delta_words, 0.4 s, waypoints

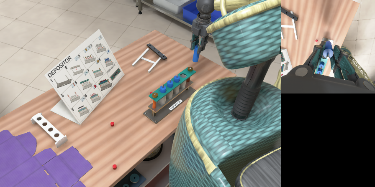R 297 832 1125, 0 100 1, 71 1 -70, 27. Base. Camera 1106, 1 72 69, 100 -2 0

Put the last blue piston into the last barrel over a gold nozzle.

R left 59 up 3 near 66 tipaway 0 close 27 B500500500
